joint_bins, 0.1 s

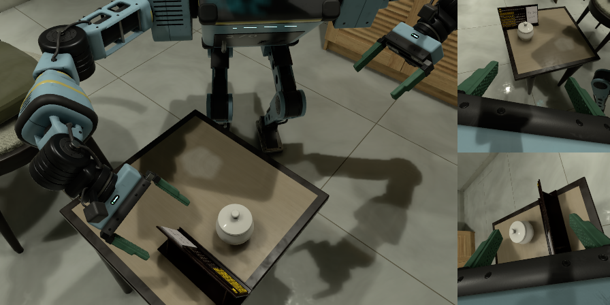R joints -38 138 87 58 -46 66 -28, 772 -253 646, 24 70 -67, 63 -64 -44, 110. L joints 37 102 26 134 -50 41 -34, 491 213 736, 35 -74 -58, -93 -35 -11, 110. Torso joints 32. Camera 1092 -157 1241, -63 5 -77, 7 100 1

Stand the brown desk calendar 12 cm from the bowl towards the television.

done
